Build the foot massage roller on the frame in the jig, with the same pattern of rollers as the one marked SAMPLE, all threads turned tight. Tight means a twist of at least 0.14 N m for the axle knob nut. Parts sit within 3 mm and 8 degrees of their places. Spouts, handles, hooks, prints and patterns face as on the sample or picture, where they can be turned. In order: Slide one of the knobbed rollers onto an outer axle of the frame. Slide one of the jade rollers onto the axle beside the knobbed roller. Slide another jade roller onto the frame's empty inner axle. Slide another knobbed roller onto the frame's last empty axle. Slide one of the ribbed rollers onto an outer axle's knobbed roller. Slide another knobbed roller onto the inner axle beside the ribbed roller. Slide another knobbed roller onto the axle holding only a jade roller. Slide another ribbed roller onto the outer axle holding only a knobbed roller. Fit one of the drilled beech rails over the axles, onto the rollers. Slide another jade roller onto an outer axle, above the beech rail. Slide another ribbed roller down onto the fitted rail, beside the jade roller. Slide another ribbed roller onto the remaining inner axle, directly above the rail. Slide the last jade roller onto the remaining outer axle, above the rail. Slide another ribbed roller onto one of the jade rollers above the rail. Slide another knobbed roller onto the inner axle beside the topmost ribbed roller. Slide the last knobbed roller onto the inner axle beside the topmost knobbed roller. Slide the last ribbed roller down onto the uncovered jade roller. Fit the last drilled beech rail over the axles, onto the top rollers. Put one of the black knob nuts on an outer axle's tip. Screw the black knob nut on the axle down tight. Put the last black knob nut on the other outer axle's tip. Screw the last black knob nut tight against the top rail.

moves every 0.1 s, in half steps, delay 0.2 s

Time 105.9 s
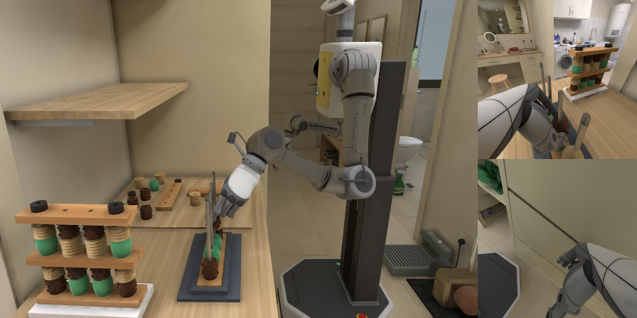C518 R568639652538593500407538500103t509490633i525612635m507613635r489613631e656593670 L488599435447584512517496598018t515473634i516425635m507452568r489453560e593596484

L503508503t503475492
Lt503475492
Lt503475493
Lt502476493i504524493
L504496502t501488497i502512497
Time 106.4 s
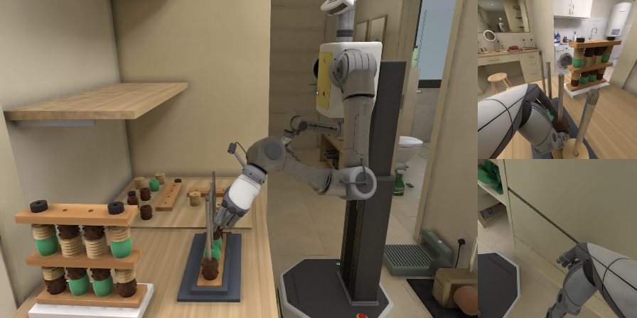C518 R568639652538593500407538500103t509490633i525612635m507613635r489613631e656593670 L488604435447584512517496598018t515473634i516425635m507452568r489453560e594597485

L504496500t500500499i499500500
Lt500501500i500499500
hold
Lt500501500i500499500
hold
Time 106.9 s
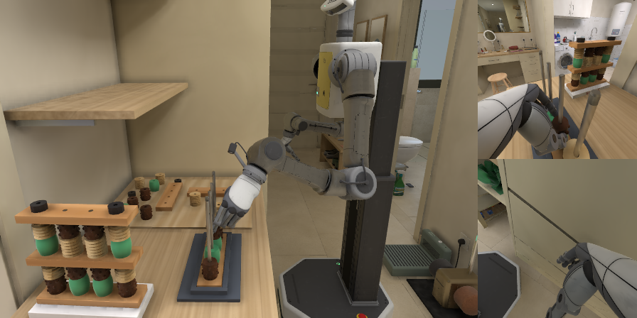C518 R568639652538593500407538500103t509490633i525612635m507613635r489613631e656593670 L488604435447584512517496598021t515474634i516423636m507452568r489453560e594597485

L502496501
hold
hold
L506496501t500501500
L528492497t500502500i500499500
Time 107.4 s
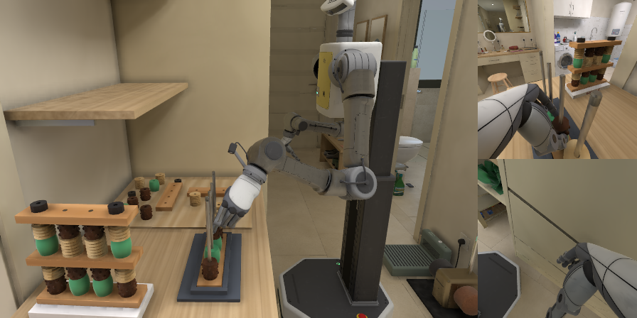C518 R568639652538593500407538500103t509490633i525612635m507613635r489613631e656593670 L489603435447584512517496598022t514475633i515423636m507452568r489453560e594597485

L549488498
L564488523m500500502r500501502
L563490555m500501506r500502505e557516529
L544492586t500500501i501500500m500500506r500503507e544520542
L520496604500500500500m500500507r500502507e520524553
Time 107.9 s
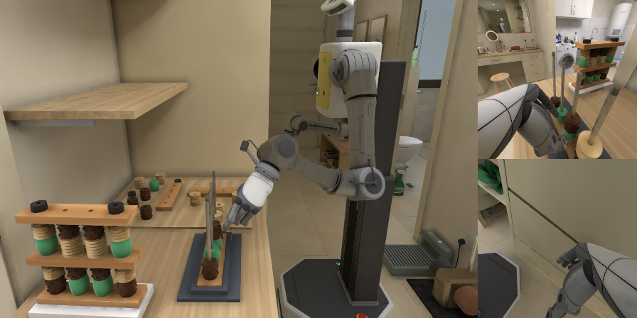C518 R568639652538593500407538500103t509490633i525612635m507613635r489613631e656593670 L500602439447584512517496599024t514477633i515422636m507452571r489455563e604599488

L490498608m500500506r500501505e489524557
L465500600m500500502r500500503e465520552
L437500585m500500502e438512540
L416502567500500500500r500500501e420506529
L403502552e409500520
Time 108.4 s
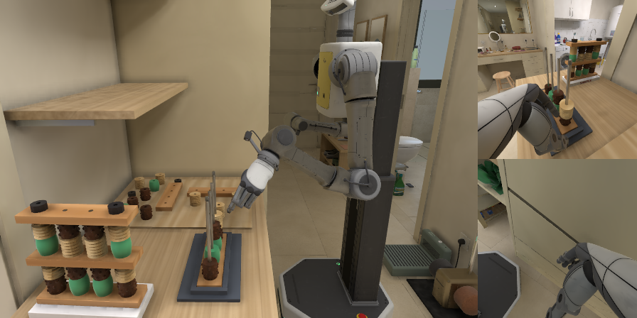C518 R568639652538593500407538500103t509490633i525612635m507613635r489613631e656593670 L496601463447584512516497599024t514477634i516421636m507452578r489457571e601604501

L400502544m500500501e408492517
L400500540e408488517
L399500537e410482518
L400500535500498500500e412480519
L402500536e414476520
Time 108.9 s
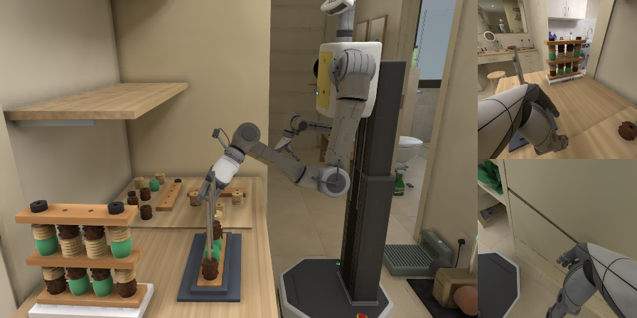C518 R568639652538593500407538500103t509490633i525612635m507613635r489613631e656593670 L470602475447584511516497599024t514477634i516421636m507453580r489457571e577602506

L399500537e416472521
L399500537e417468521
L404504537e422466521
L412512532
L436524524
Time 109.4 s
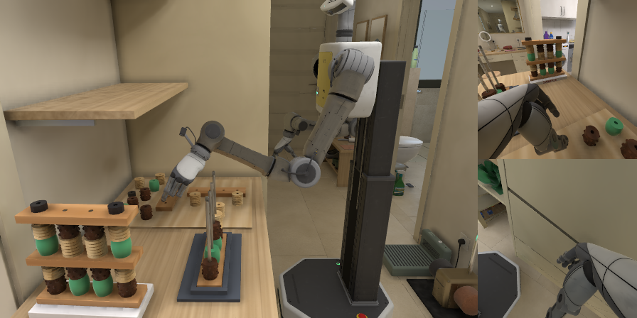C518 R567639652538593500407538500103t509490633i525612635m507613635r489613631e656593670 L444603484447584511515497599024t514477634i516421636m507453580r489457571e555595511

L466530511
L489522504
hold
hold
hold
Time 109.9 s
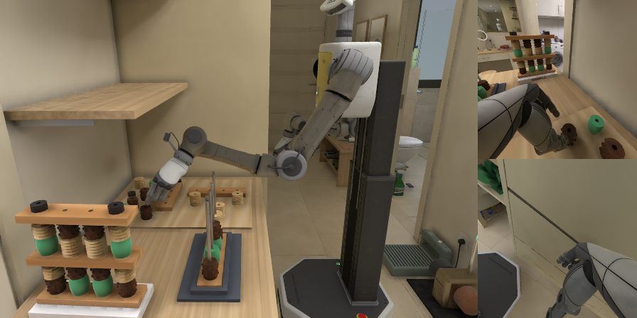C518 R568639652538593500407538500103t509490633i525612635m507613635r489613631e657593670 L434609487447584511515497599024t514477634i516421636m507453580r489457571e549591514

hold
hold
L503498499
L503498497
hold
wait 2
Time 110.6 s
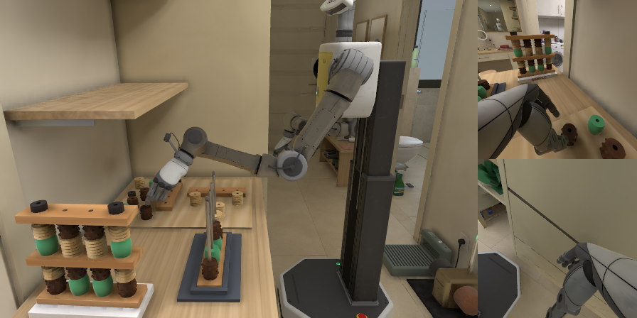C518 R568639652538593500407538500103t509490633i525612635m507613635r489613631e656593670 L434609487447584511516497599024t514477634i516421636m507453580r489457571e549592513

L495510502t500503500i500497500
L486524502t500504500i500496500
L482532505
L482530505
L485528504
L488522503
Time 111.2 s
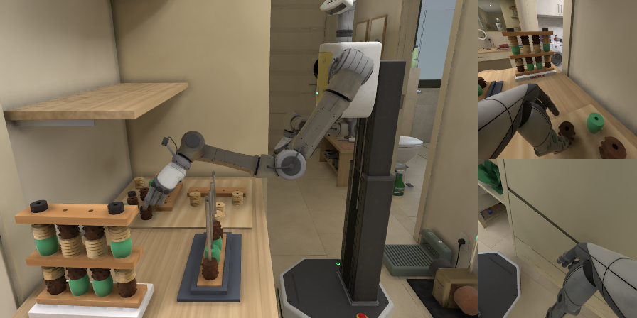C518 R568639652538593500407538500103t509490633i525612635m507613635r489613631e656593670 L431614487447584511515497599029t513480634i516418636m507453580r489457571e548591514

L495512502
L499502502
hold
hold
Lt501497500i500502500
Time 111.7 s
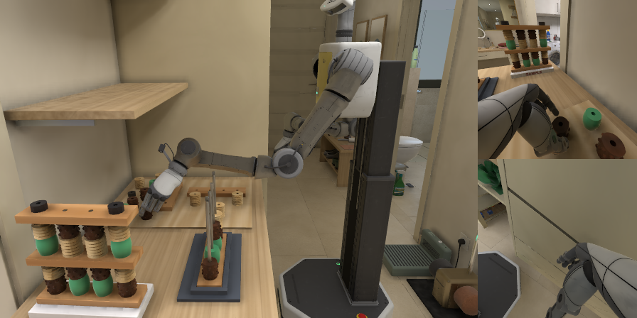C518 R568639652538593500407538500103t509490633i525612635m507613635r489613631e657593670 L429618488447584511515497599029t513481634i516418636m507453580r489457571e546590515

Lt501493500i500506500
Lt502490500i500509500
Lt502489500i500510500
Lt500500499i500502499
Lt500491497i501511497m500500499r500500499
Lt502481494i503520494m500500496r500500497
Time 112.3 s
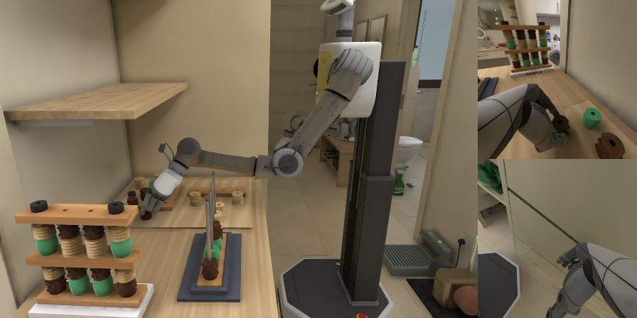C518 R568639652538593500407538500103t509490633i525612635m507613635r489613631e657593670 L429618488447584511516497599020t514474635i516423636m507453580r489457571e546590515

Lt502474492i503525492
Lt502475493m500500497r500500497
Lt502475493m500500497r500500497
L502494501t502475493m500500497r500500497
L502472501t502475493m500500497r500500497
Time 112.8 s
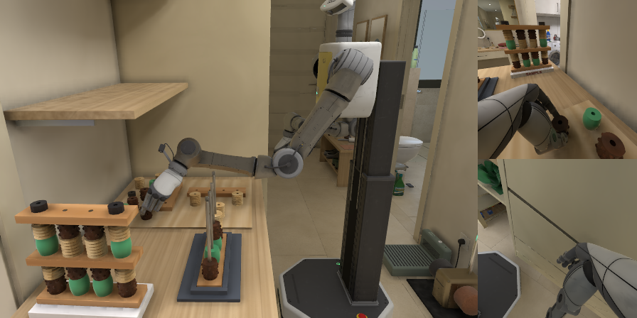C518 R568639652538593500407538500103t509490633i525612635m507613635r489613631e657593670 L429618488447584511515497599018t515473634i516425635m507452575r489457567e546590515

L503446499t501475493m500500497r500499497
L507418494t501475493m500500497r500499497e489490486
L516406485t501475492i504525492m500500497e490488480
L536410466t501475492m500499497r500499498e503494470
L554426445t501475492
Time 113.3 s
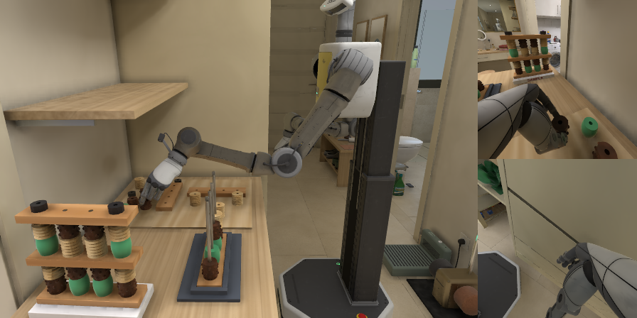C518 R568639652538593500407538500103t509490633i525612635m507613635r489613631e657593670 L430604487447584511515497599018t515473634i516425635m507452570r489456562e545588513

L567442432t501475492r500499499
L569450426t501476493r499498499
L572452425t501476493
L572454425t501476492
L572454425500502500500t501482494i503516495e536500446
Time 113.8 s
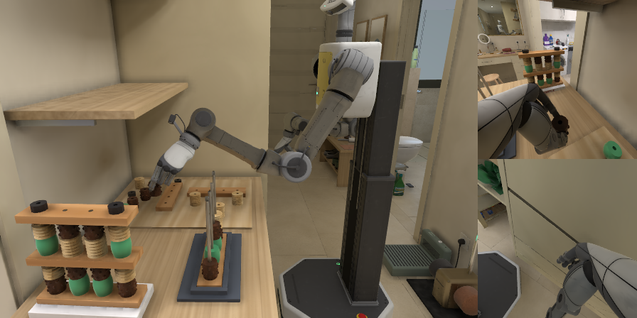C518 R568639652538593500407538500103t509490633i525612635m507613635r489613631e657593670 L445589470447584511516497599004t516464632i517436632m507451568r489453560e552590503

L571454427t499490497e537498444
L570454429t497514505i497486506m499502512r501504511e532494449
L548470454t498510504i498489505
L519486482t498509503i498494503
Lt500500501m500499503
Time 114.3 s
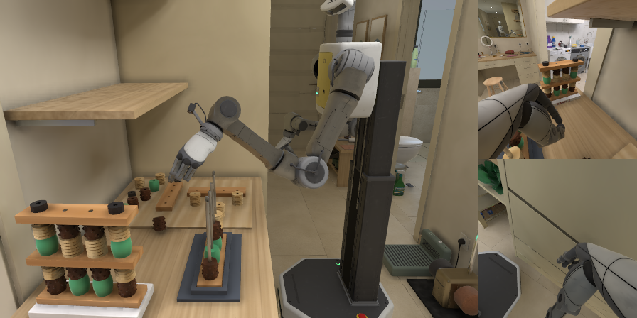C518 R568639652538593500407538500103t509490633i525612635m507613635r489613631e656593670 L462578452446584512517497599004t516464633i517434635m507454577r489457569e560590491

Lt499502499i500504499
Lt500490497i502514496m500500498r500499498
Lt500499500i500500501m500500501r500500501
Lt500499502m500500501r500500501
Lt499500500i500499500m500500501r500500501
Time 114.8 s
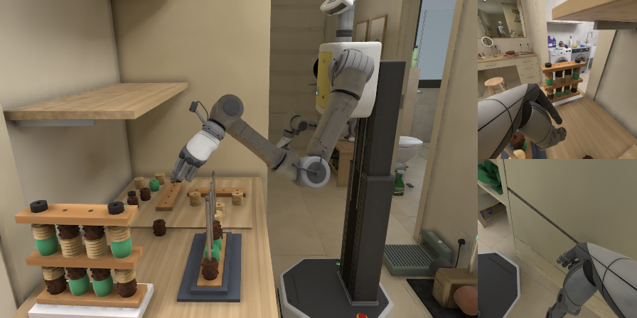C518 R568639652538593500407538500103t509490633i525612635m507613635r489613631e656593670 L462578452447584512516497599000t517461633i518443634m507453579r489457570e560590491

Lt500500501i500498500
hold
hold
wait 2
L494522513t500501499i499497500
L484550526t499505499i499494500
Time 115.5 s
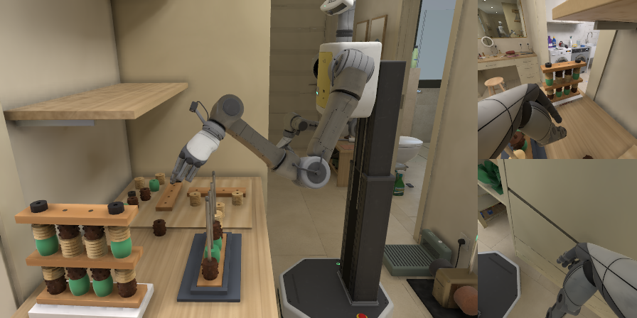C518 R568639652538593500407538500103t509490633i525612635m507613635r489613631e656593670 L462578452447584512516497599002t516463635i517437635m507453580r489457571e560590491

L471578539t499508499i499491500
L466590546500498500500t498510500i499489500
L465598548t498511500i499489500e509522542
L467594544499498502500t499510500i500490500e508518535
L475578530
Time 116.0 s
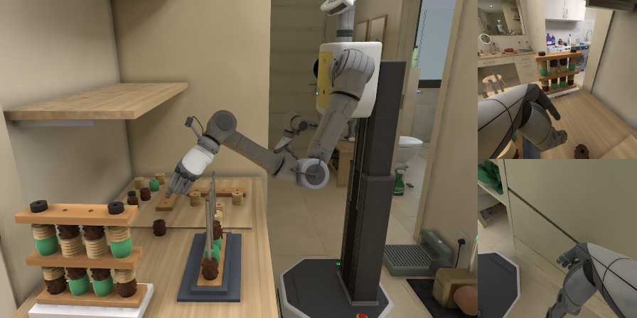C518 R568639652538593500407538500103t509490633i525612635m507613635r489613631e656593670 L455595460447584512516496599017t515473634i516426635m507453580r489457571e562595500

L484558517
L493528506
L499508502
hold
hold
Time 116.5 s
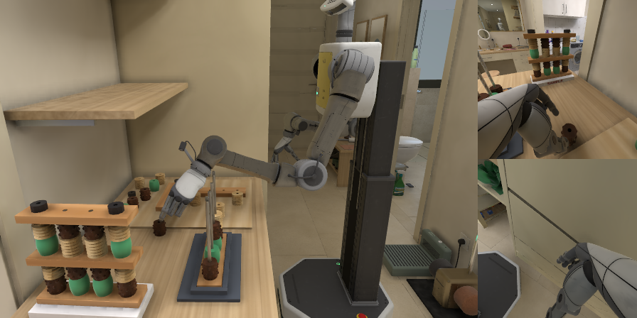C518 R568639652538593500407538500103t509490633i525612635m507613635r489613631e656593670 L450611466447584511515497599029t513481634i516418635m507453580r489457571e563596504

hold
L493510501
L485524504
L481532507
L481530507
L482528505
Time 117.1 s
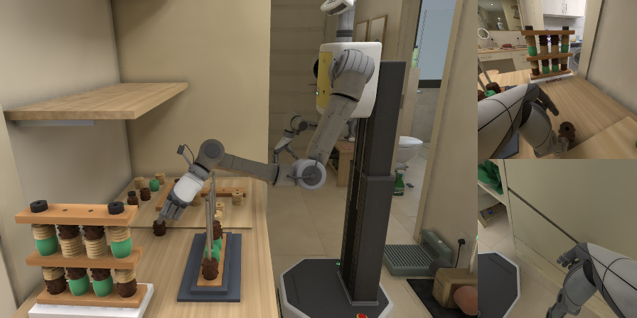C518 R568639652538593500407538500103t509490633i525612635m507613635r489613631e656593670 L447615466447584511515497599029t513481634i516418635m507453580r489457571e561596505

L485522504
L492512503
hold
hold
hold
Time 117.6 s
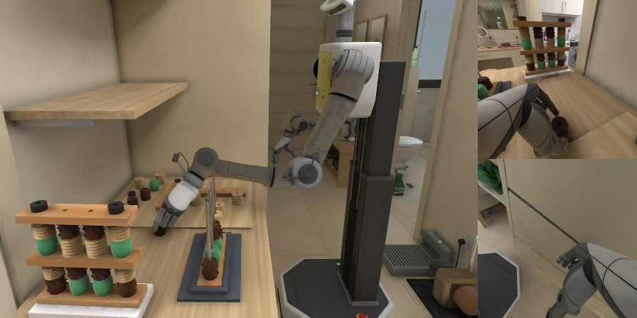C518 R568639652538593500407538500103t509490633i525612635m507613635r489613631e656593670 L444620467446584511515497599029t513481634i516418635m507453580r489457571e559595506

hold
Lt500498500i500501500
Lt501495500i500505500
Lt501491500i500508500
Lt502490500i500510500
Lt501497500i500505500
Lt500493498i501508498m500500499r500500499
Lt501483495i502517495m500500497r500500497
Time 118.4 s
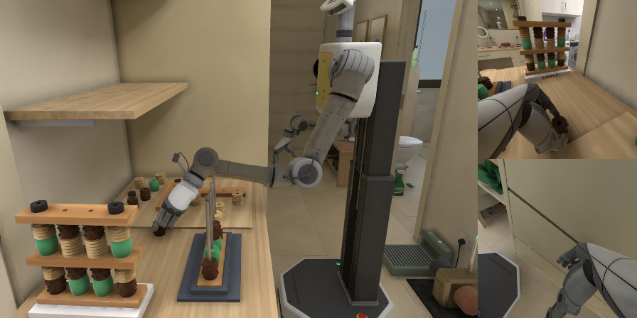C518 R568639652538593500407538500103t509490633i525612635m507613635r489613631e656593670 L444620467446584511515497599020t514475634i516423636m507453580r489457571e559596506

Lt502476493i503524493m500500496r500500497
L502498501t502476493i503523493r500500497
Lt502475493i504525492m500500497r500500497
L502494501t502475493m500500497r500500497
L502470501t502475493m500500497r500500497
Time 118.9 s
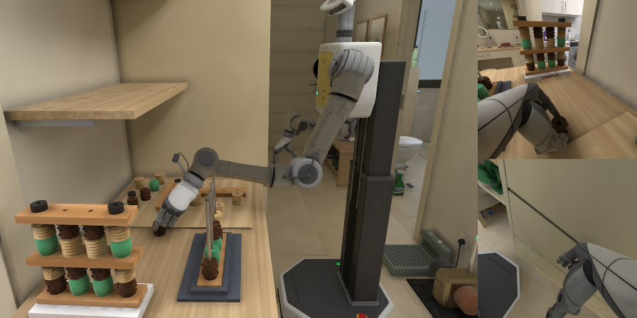C518 R568639652538593500407538500103t509490633i525612635m507613635r489613631e656593670 L444620467446584511515497599018t515473634i517425635m507453575r489456567e559596506

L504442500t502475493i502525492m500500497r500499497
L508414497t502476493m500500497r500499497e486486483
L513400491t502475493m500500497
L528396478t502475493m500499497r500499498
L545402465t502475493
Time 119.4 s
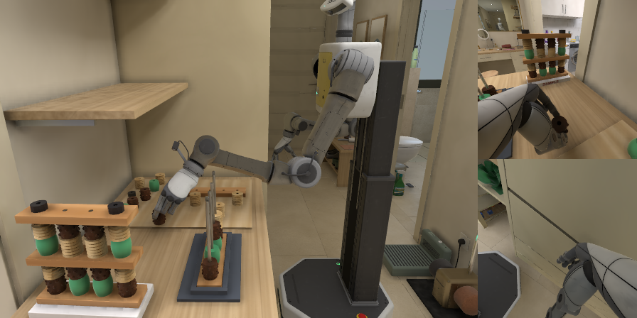C518 R568639652538593500407538500103t509490633i525612635m507613635r489613631e656593670 L445605466446584511515497599018t515473634i516425635m507453570r489455562e557593503

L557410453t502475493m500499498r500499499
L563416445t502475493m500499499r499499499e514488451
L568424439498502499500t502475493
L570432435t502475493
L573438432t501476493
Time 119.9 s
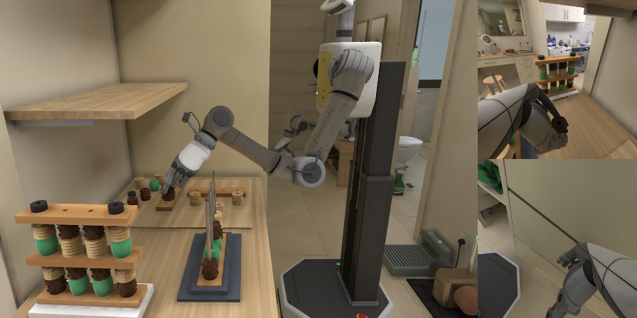C518 R568639652538593500407538500103t509490633i525612635m507613635r489613631e656593670 L459583454446584511516497599018t515473634i516425635m507451568r489454560e560591493

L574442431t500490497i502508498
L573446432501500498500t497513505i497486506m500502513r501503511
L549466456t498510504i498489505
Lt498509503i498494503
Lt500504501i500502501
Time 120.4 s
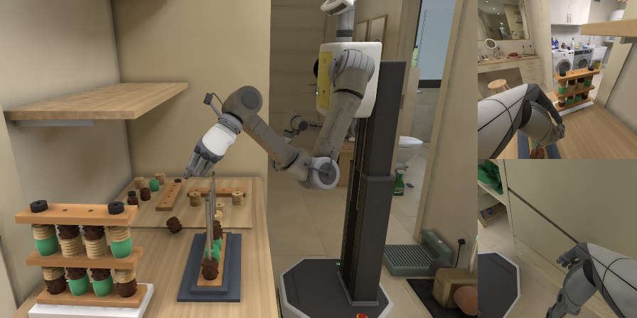C518 R568639652538593500407538500103t509490633i525612635m507613635r489613631e656593670 L475570438447584512516497599003t516464633i517434635m507454578r489457569e566588482

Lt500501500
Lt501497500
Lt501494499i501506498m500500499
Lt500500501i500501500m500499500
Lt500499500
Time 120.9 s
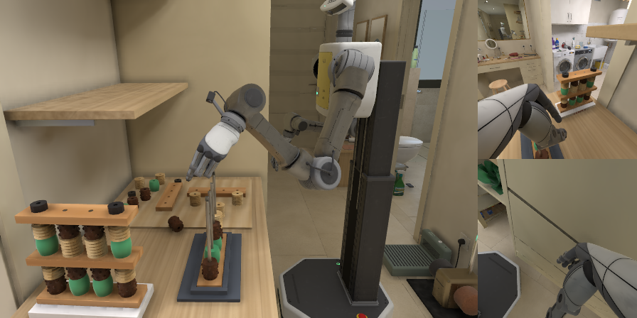C518 R568639652538593500407538500103t509490633i525612635m507613635r489613631e656593670 L475570437447584511516497599002t516464634i517437635m507453580r489457571e566587482

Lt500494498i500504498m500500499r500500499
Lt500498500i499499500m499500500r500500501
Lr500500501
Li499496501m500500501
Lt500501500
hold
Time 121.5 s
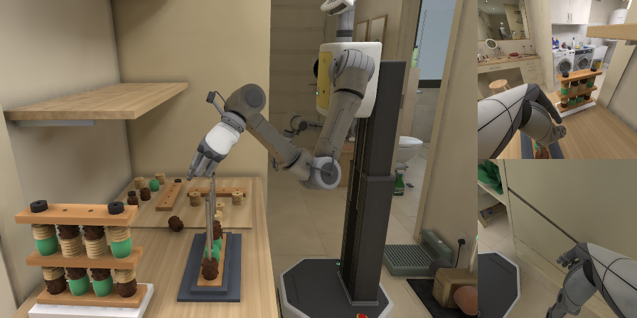C518 R568639652538593500407538500103t509490633i525612635m507613635r489613631e656593670 L475570437447584511516497599001t516462634i517437635m506453580r489457572e566587482

L494506513494504493500t499503500i499496500
L482520529487512481500t499507500i499493500
L468538551476520465500t498509500i499490500
L456552566470526455500t498510500i499489500
L450558576466530449500t498511500i500489500
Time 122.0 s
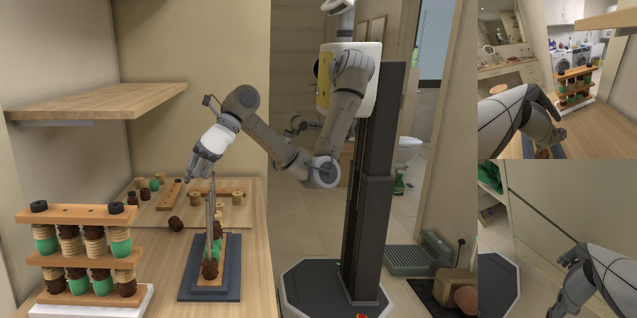C518 R568639652538593500407538500103t509490633i525612635m507613635r489613631e656593670 L472574442459591507524503597011t515469634i516430635m507453581r489457572e564586481

L449560578465532447500t498509500i500491500
L451562579465532447500i500495500
L451564579466532449500
L450564580466532449500
L450566580467532447500e435474536
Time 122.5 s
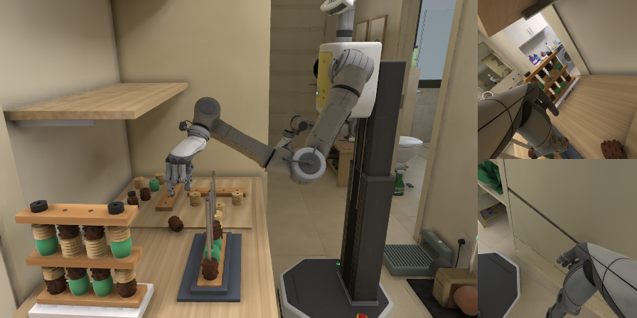C518 R567639652538593500407538500103t509490633i525612635m507613635r489613631e656593670 L461591461504598482553513584029t513481634i516418635m507453581r489457572e553581484

L452568579467532447500e433474546
L453568578468532450500e433476559
L464562563476524462500
L480552539486516478500
L492536516495508491500
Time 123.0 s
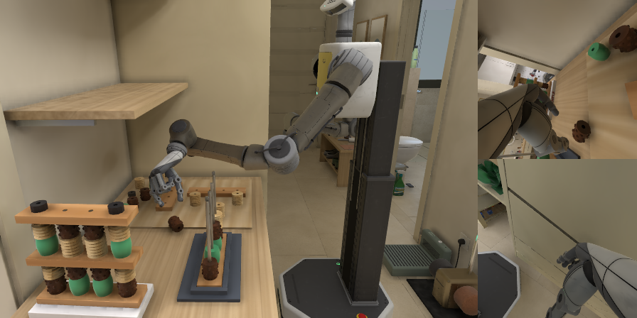C518 R567639652538593500407538500103t509490633i525612635m507613635r489613631e657593670 L450608478536579450577505563029t513481634i516418635m507453581r489457572e536575497

L501516503
hold
hold
L502498501500500500500
hold
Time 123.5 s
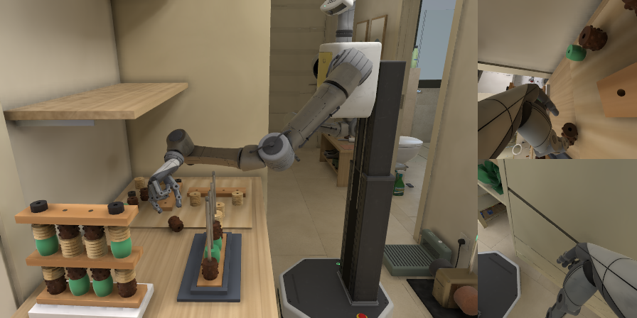C518 R568639652538593500407538500103t509490633i525612635m507613635r489613631e657593670 L449613480537576447580504561029t513481634i516418635m507453581r489457572e535575499

hold
L505510494496496498500
L509524486495492497500
L513532482495494497500
L515530478496496498500
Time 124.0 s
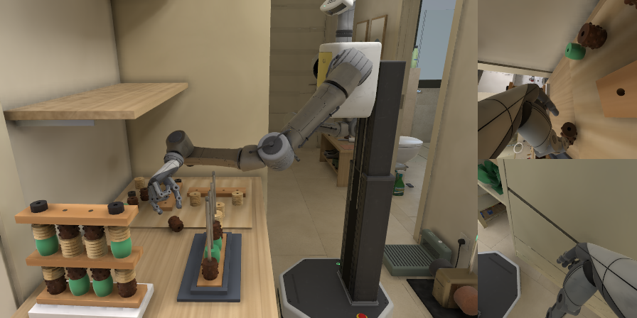C518 R568639652538593500407538500103t509490633i525612635m507613635r489613631e657593670 L449616479540574446578504563029t513481634i516418635m507453581r489457572e534575501

L516526479
L515520481
L511512490
hold
hold
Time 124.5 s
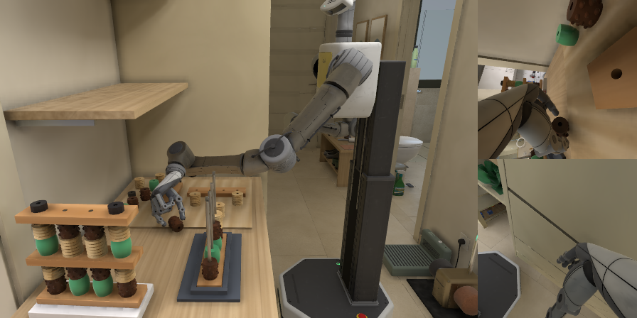C518 R568639652538593500407538500103t509490633i525612635m507613635r489613631e657593670 L452622474541573446577504564029t513481634i516418635m507453581r489457572e537577500

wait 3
Lt501494500i500503500
Lt501491500i500507500
Lt502489500i500510500
Lt502489500i500511500
Lt500495499i501505499m500500499r500500499
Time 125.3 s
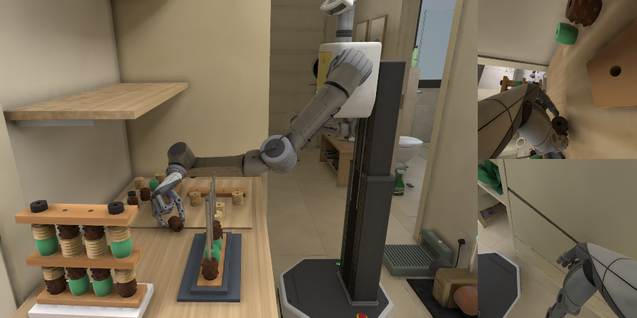C518 R568639652538593500407538500103t509490633i525612635m507613635r489613631e657593670 L452622474541573446577504564021t514475635i516422635m507453580r489457572e537577500

Lt501486496i502514496m500500497r500500497
Lt502476492i504523493m500500496
Lt502474491i503524492r500500497
Lt502473491i503526492m500500497r500500497
Lt502474492m500500497r500500497
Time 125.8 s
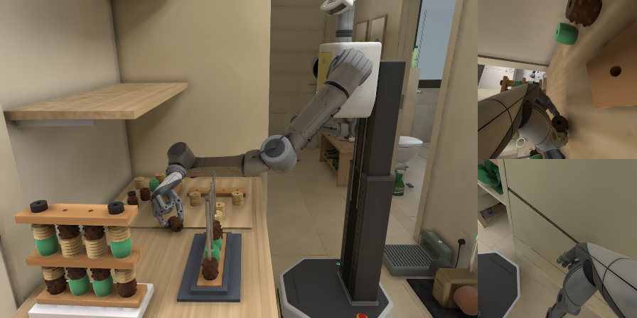C518 R568639652538593500407538500103t509490633i525612635m507613635r489613631e657593670 L452622474541573446577504564018t515472634i517424635m507453577r489457569e537577500

Lt502473492m500500497r500500497
Lt502473491m500500497r500499497
Lt502473491m500500497r500499497
Lt502473491m500500497r500499497
Lt502473491m500500497
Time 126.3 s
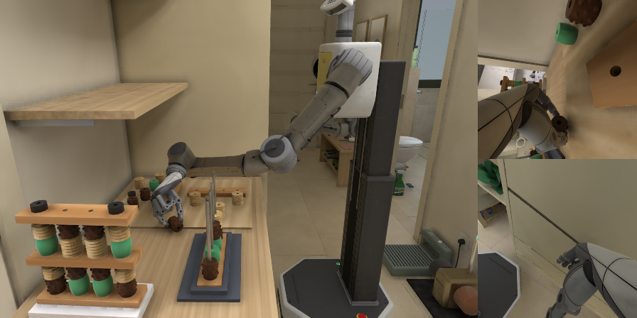C518 R568639652538593500407538500103t509490633i525612635m507613635r489613631e657593670 L452622474541573446577504564018t515472634i516424635m507453572r489456564e537577500

L502482501t502473492m500499497r500499498
L502458501t502474492
L504430495501498503500t502474492m500499499r500498499
L510408492504496506500t502473491
L521400474510492516500t502473491e514484451
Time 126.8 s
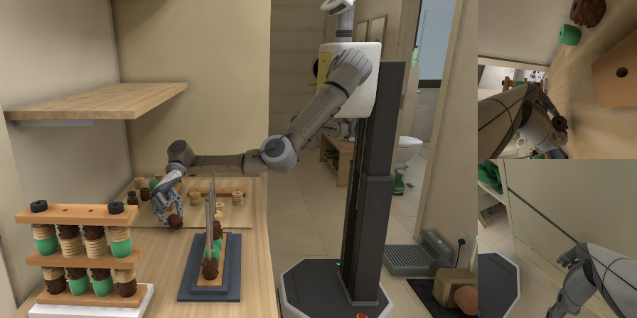C518 R568639652538593500407538500103t509490633i525612635m507613635r489613631e657593670 L452617474541573446577504564018t515472634i516424635m507452568r489455561e537576497

L537404453520484529500t502473492
L551414431526478539500t502474492
L560420422531474547500t502474492
L562426418532472550500t502473492
L564430419532472550500t502473492
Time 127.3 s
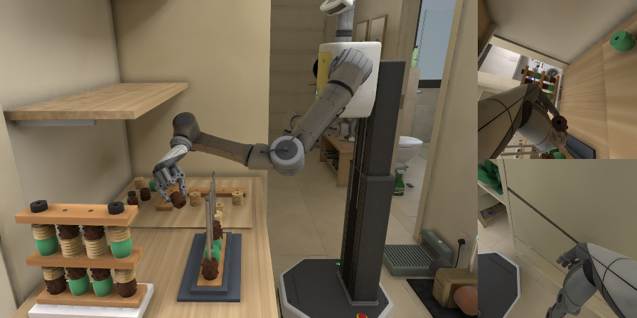C518 R568639652538593500407538500103t509490633i525612635m507613635r489613631e657593670 L460594464527589463567510574018t515472634i516424635m507452568r489453560e548576483

L564430419532472550500t501473491
L564432419530472549500t501473491
L564432419530472549500t501473491e550516481
L565434422530472549500t501473492e543514487
L564434424532474550500t501474492i504526492
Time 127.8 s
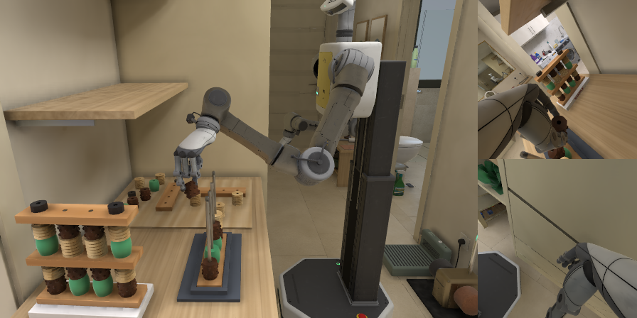C518 R568639652538593500407538500103t509490633i525612635m507613635r489613631e656593670 L474577444488599494541511590018t515472634i516424635m507452568r489453560e563581475

L563438425530474549500t501474492
L552456434525478540500t501473491
L534484445515484525500t501473491
L516504465506492511500t501473492
L505506485t501474492
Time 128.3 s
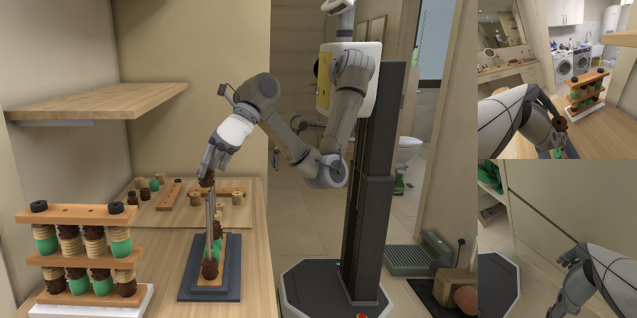C518 R568639652538593500407538500103t509490633i525612635m507613635r489613631e656593670 L487563426449585512519497598018t515472634i516424635m507452568r489453560e569584476

Lt501474492
Lt501473491
Lt501473491
Lt501473492
Lt501474492
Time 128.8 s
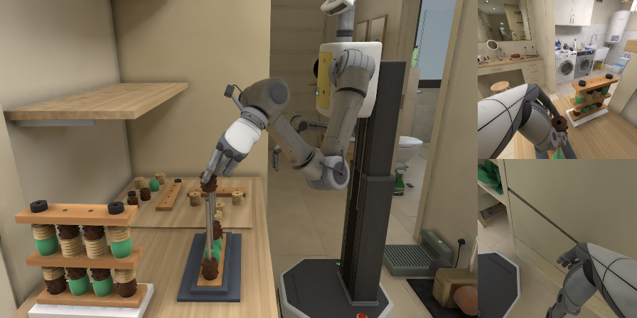C518 R568639652538593500407538500103t509490633i525612635m507613635r489613631e656593670 L487564422447584512517497598018t515472634i516424635m507452568r489453560e570585476

Lt501474492
Lt501473491
Lt501473491
L503496503t501473492
L502494505t501474492
Lt501474492
Lt501473492
Lt501473492
Lt501473491
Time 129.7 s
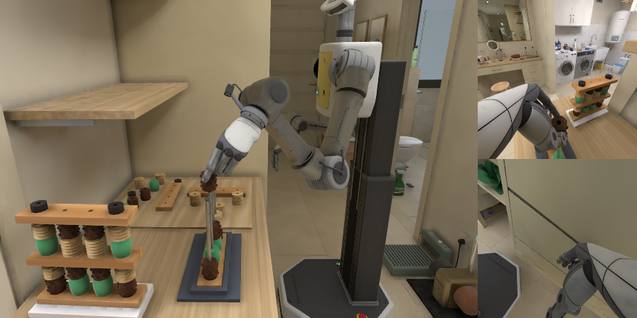C518 R568639652538593500407538500103t509490633i525612635m507613635r489613631e656593670 L487564423447584512517497598018t515472634i516424635m507452568r489453560e570585476

Lt501473491
L504500502t501473491
L504504502t500473492
L504508502t500474492
L502508501t500474492
L502508501t500473491
L503506503t500473491
L503502503t500473492
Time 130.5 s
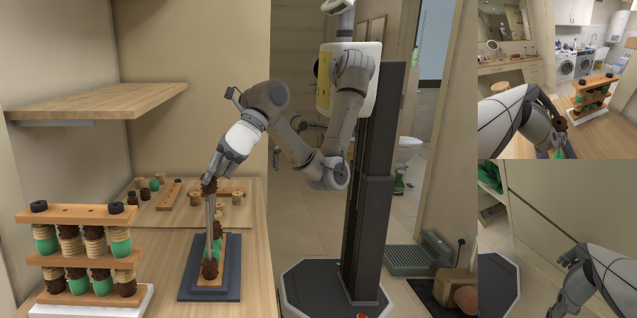C518 R568639652538593500407538500103t509490633i525612635m507613635r489613631e656593670 L487566422447584512517497598018t515472634i516424635m507452568r489453560e571586477

Lt500474492
Lt500474492
Lt500474492
L501514503t500473492
L501538503t500473492
L504566502t500473491
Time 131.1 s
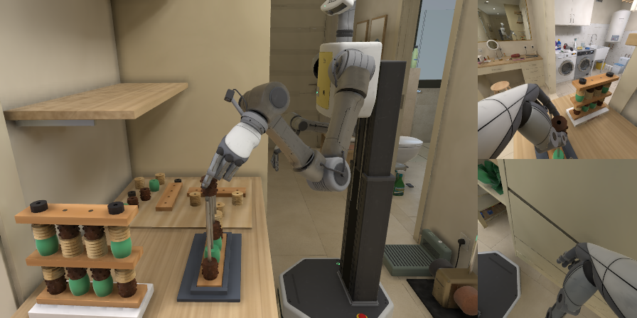C518 R568639652538593500407538500103t509490633i525612635m507613635r489613631e656593670 L487567422447584512517497598018t515472634i516424635m507452568r489453560e571587477

L504586502t500473491e538532528
L503596503t500473491e540534532
L501598503t500474491
L501586503t500474492
L503568503500500500500t500473492
